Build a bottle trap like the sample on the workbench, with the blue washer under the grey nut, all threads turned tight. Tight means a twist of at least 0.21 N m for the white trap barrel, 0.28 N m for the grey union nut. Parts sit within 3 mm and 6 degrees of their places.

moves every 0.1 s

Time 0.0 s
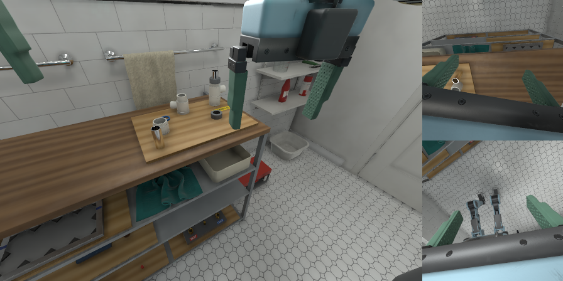C539 R525530298500600500597499523110e596503291 L438516290499600500403499477110e392497239

hold
B503499502
B512495508
B524491517
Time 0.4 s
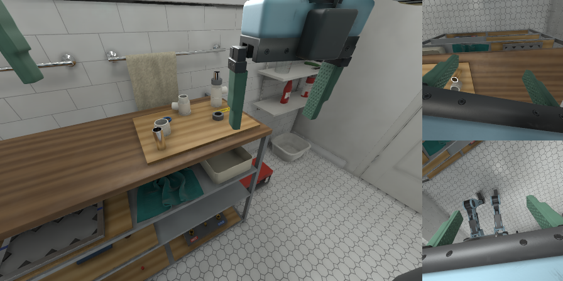C538 R525530298500600501597499523110e597503290 L438516290499600500403499477110e392497240

B536487525
B546484531
B553482536
B558480539
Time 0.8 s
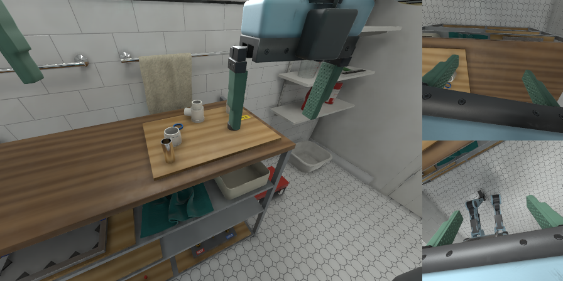C539 R525530298500600501597499523110e597503287 L438516290499600500403499477110e392497238

B560479541
B560479541
B557481539
B552483536
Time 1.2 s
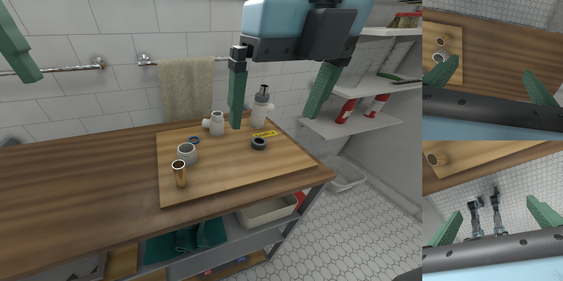C539 R525530298500600500597500523110e596503291 L438516290499600500403499477110e392497239

B543485530
B534488524
B523491516
B511496508
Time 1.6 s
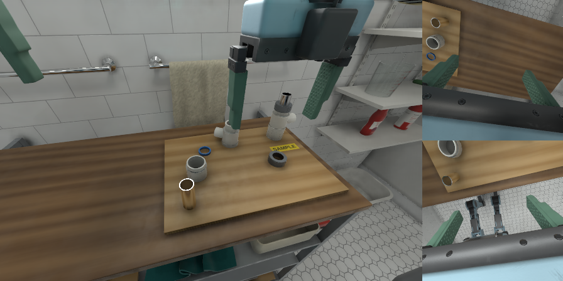C539 R525530298500600500597500523110e596503290 L438516290499600500403499477110e392497238

hold
hold
hold
hold
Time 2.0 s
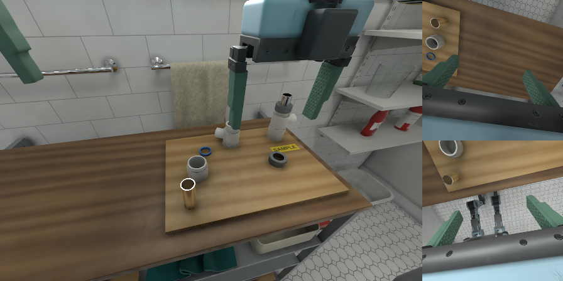C539 R525530298500600500597499523110e596503291 L438516290499600500403499477110e392497240

hold
hold
hold
R500501507 L506504504498499495500
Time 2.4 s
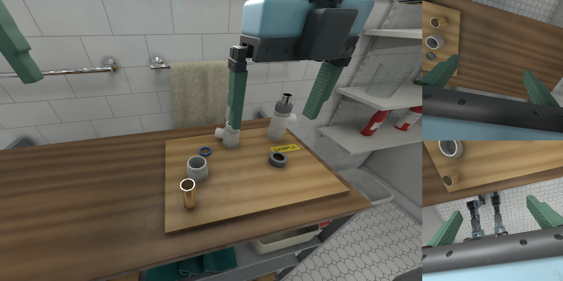C539 R525530299500600501597500523110e596503291 L438516290500600500403500477110e392497239

R499504518 L515509509496498489500
R497508533 L526518517493495480500
R496511546500500500472e489509510 L535526523489491472474
R495515557e485511512 L541535528485485467500
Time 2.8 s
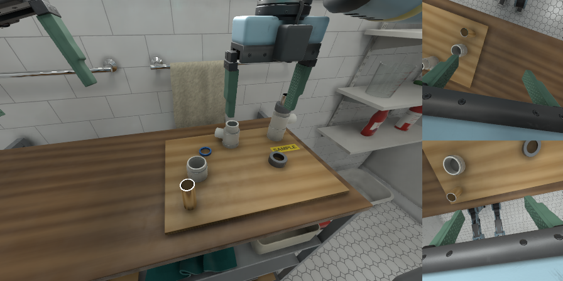C539 R524534314500600500597500523096e593506295 L451525298533594489410527465110e391504246

R495519563e481513514 L544541530482479465500
R496524565e478514514 L541547530479475466500
R496528564 L537550529477472469500
R495534559 L532554526476469473500e484550502
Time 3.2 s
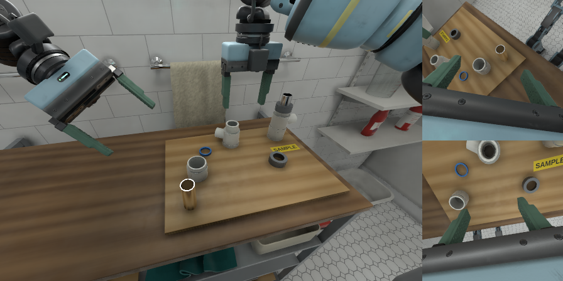C539 R522544342500600499597500523082e584512300 L468545310577562485450544425096e387525253

R496538553 L528557524475467476500
R497539542 L522560521474466480500
R498536530 L517560518474466484500e488537491
R498527517 L513553514477470488500e492526492
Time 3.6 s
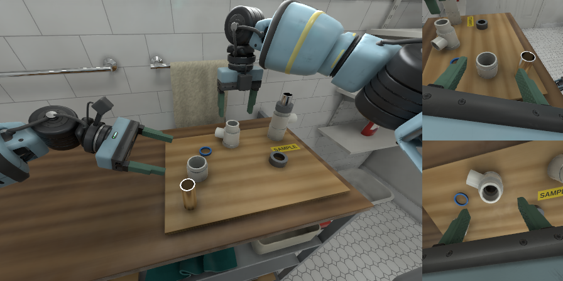C539 R521560358500600499597500522082e575521305 L477570318592537509503516401084e381543251

R499516508 L510543510482477492500e496518495
R500508502 L508529505488485496500
L506516503494492498500
R500500500
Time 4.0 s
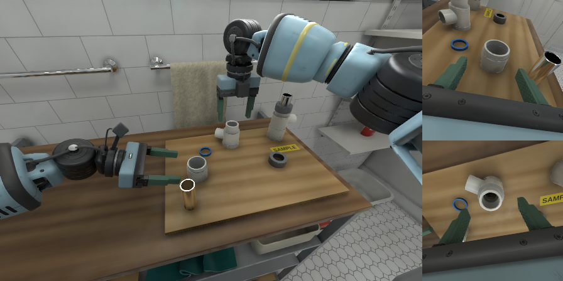C539 R521564359500600500597500523082e574524306 L480581321592534522523500403084e381549251

L501502500499499500500
hold
hold
L503501500
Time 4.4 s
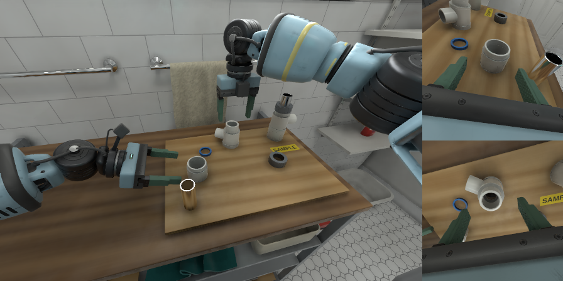C539 R520564359500600500597500523082e574524306 L481581321591534522524500403084e381549251

R500501500500500500495 L508503501500500500496
R499504500 L515506502
R499509501500500500488 L520508504500500500497
R499516501 L523509504
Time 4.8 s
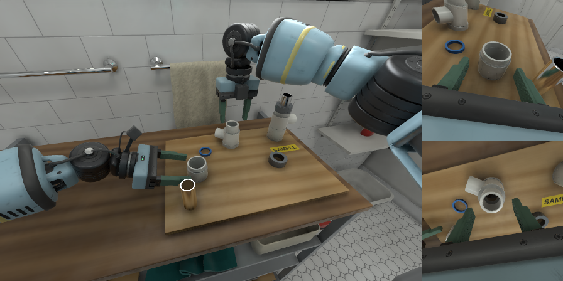C539 R520566359500600500597500523065e574525306 L488584322591534522523500403077e384550254

R499521501500500500495 L523509504
R498518501 L517507503501500501500
R499512501500500500460 L510504502501500501460
R499506500500500500460 L505501501500500500460
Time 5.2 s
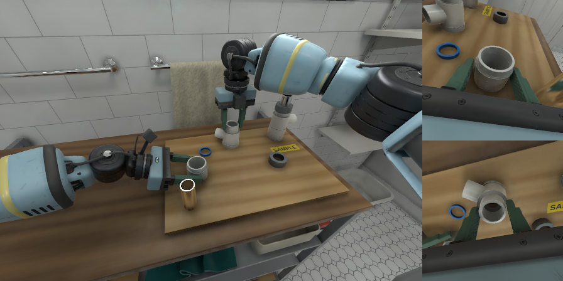C539 R520573360500600500597500523046e574528307 L494587323591535522523501403063e389551259

R500502500500500500460 L502500500500500500460
R500501500500500500490 L500500500500500500490
R500500500500500500490 L500500500500500500490
R499495499500499500490 L500500500500500500490
R498488497500497500500
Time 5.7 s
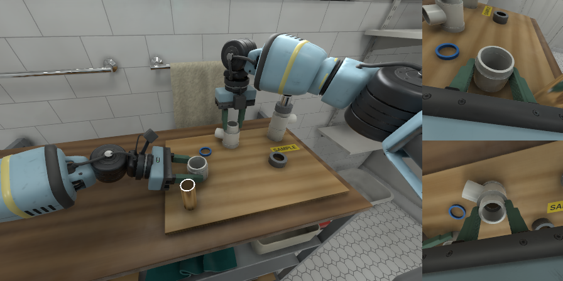C539 R519572360500600500597500523042e574528307 L494587323591535522523501403057e389551259

R493479491500495500500
R487473483500493500500
R478472473500490500500
R472473464500489500500
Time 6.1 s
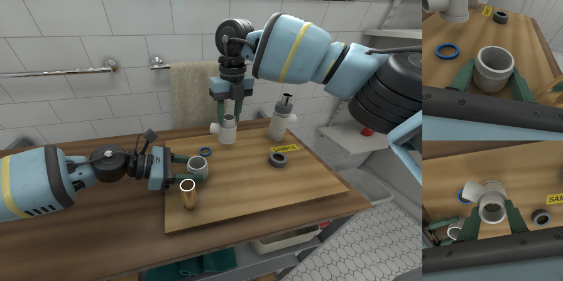C539 R514562352500600500594500533042e573523306 L494587323591535522523501403057e389551259

R467478456500488500500e492483495
R465484453500488500500
R466492455499489500500
R470499461499490501500
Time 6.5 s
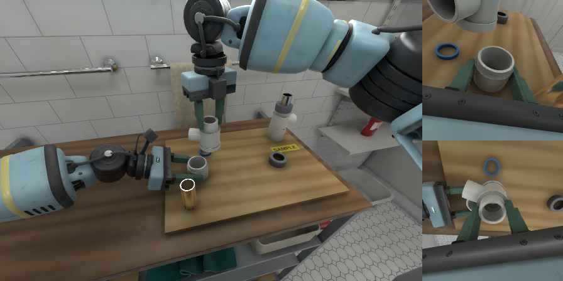C539 R500555333500600501587499549042e568517304 L494586323591535522523501403057e389551259

R478504471499492501500
R486507480500494500500
R492507490500497500500
R497506497
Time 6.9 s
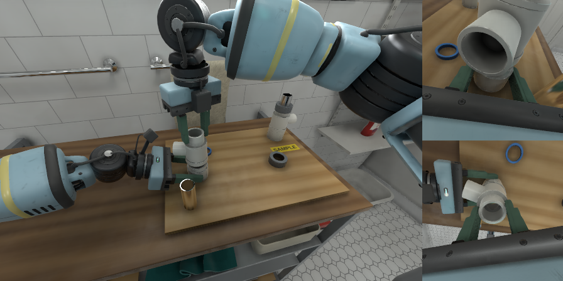C539 R493557324500600501582499557042e565518305 L494586323591535522523501403057e389551259

R500504500499499500500
hold
R500500500500500500500
hold
hold
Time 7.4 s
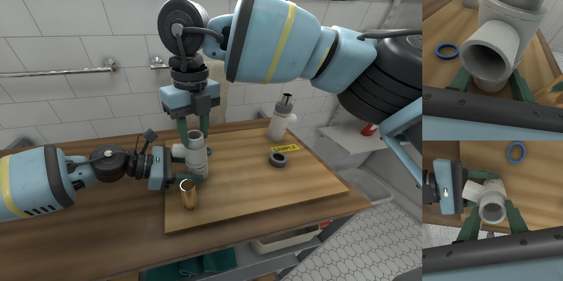C539 R492558324500600500582500558042e565518305 L494586323591535522523501403057e389551259

R501500500
R501501500
R501503500
R501504500
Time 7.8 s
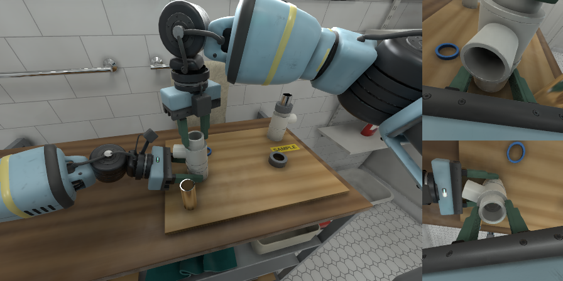C539 R493559324500600500582500558042e566519305 L494586323591535522523501403057e389551259

R501504500
R500504500
R500504500
R500503500
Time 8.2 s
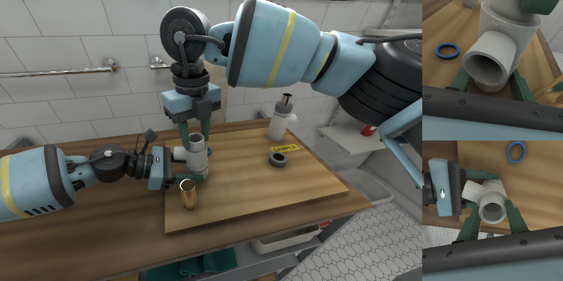C539 R493561324500600500582500558042e566520305 L494586323591535522523501403057e389551259

hold
hold
R500502500500524500500e502495498
R500503500500549500500
R500503501500559500500
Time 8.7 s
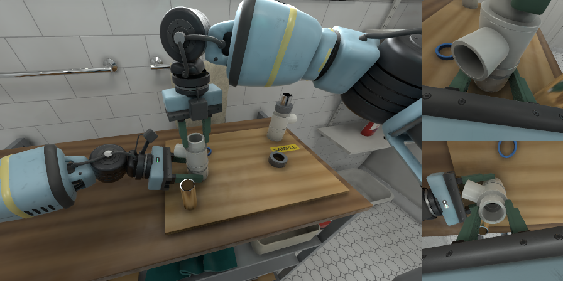C539 R493561324500600500593500536042e566518305 L494586323591535522523501403057e389551259

R500503501500559500500e501490496
R500503501500559500500
R500503501500559500500
R501503501500559500500
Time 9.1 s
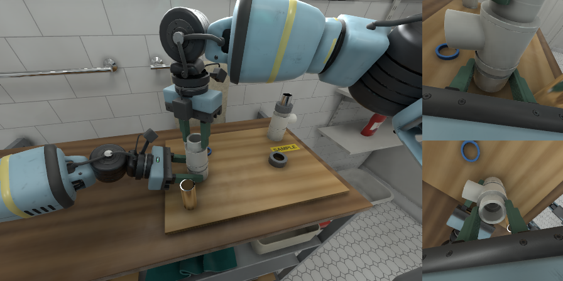C539 R493561324500600500582500443042e566514303 L494586323591535522523501403057e389551259

R501503501500560500500e501489495
R501503501500560500500
R500503501500560500500
R500503501500559500500e499488494
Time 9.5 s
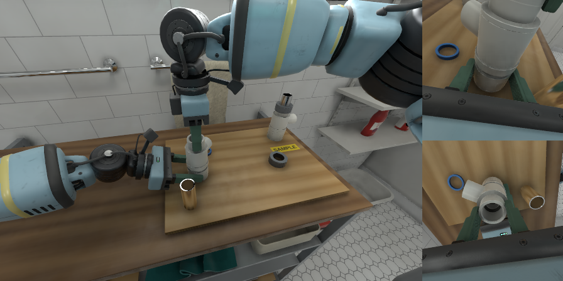C539 R493561324500600500508500400042e566509301 L494586323591535522523501403057e389551259

R501503500500559500500
R501503500500559500500
R501503500500559500500e497488493
R500503501499559500500
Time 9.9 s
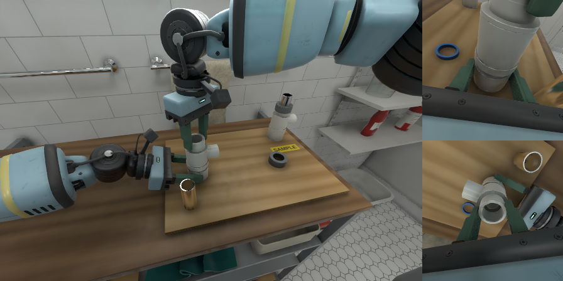C539 R493561324499600501428500430042e565504298 L494586323591535522523501403057e389551259

R500503500499559500500
R501503500499559500500e496486491
R501503500499559500500
R500503500499559500500
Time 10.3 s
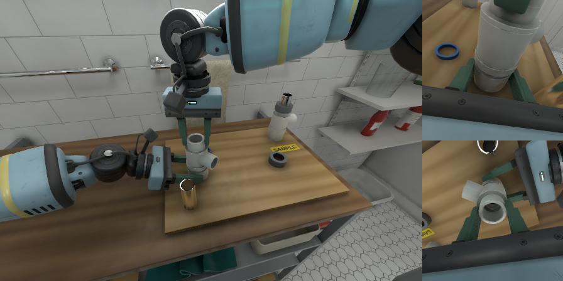C539 R493561324499600500401499510042e564498294 L494586323591535522523501403057e389551259

R500503500499559500500e491485488
R500503501500560500500
R500503501500559500500
R500502501500559500500
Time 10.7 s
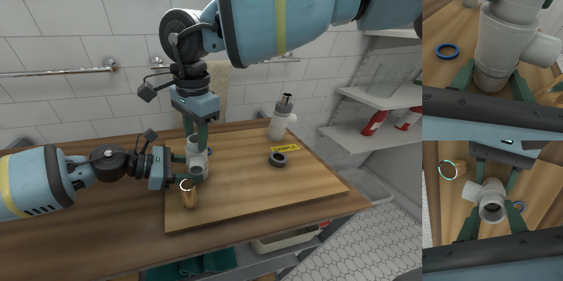C539 R493561324500600500444500583042e560492289 L494586323591535522523501403057e389551259

R500502501500556500500e496494495
R500502501500535500500
R501502501500513500500
hold
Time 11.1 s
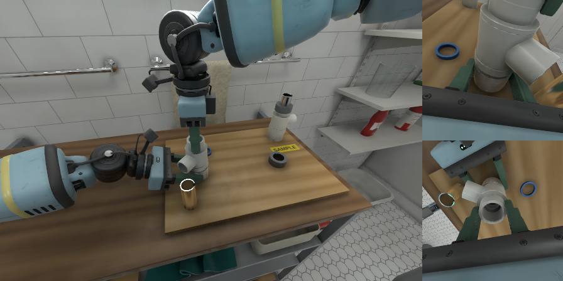C539 R493561324500600500495500600042e558490288 L494587323591535522523500403057e389551259

hold
R500502501500499500510e502503502
R500501501500495500500e505508507
R500500500500476500500e514523520
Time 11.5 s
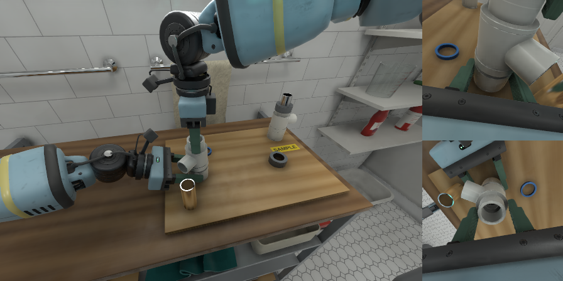C539 R493562324500600500492500600052e560492289 L494586323591534522523501403057e389551259

R500500499500455500500e520541532
R500501500501445500500e517544530
R500500501501443500500
R500500500500443500500
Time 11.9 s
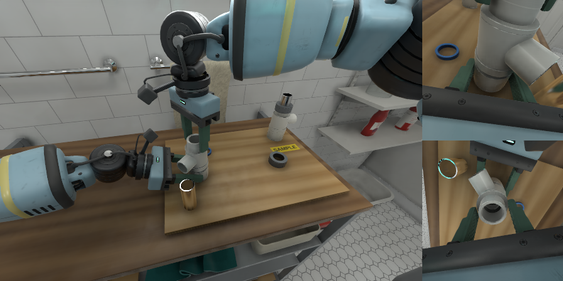C539 R493562324500600501426499567052e566507300 L494586323591535522523501403057e389551259

R500500499500443500500
R500500500501443500500
R500500500501443500500
R500500500500442500500
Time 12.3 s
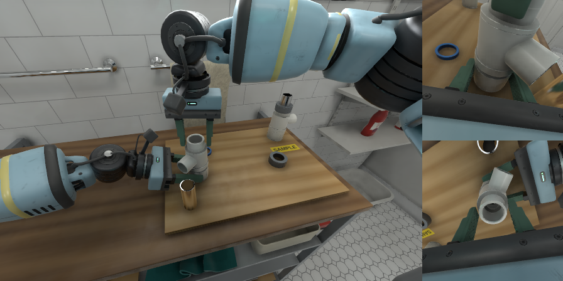C539 R493561324500600501401500489052e567513302 L494586323591535522523501403057e389551259

R500501500500443500500e500507503
R500501500501445500500
R500500500501447500500e500505502
R500500500500446500500
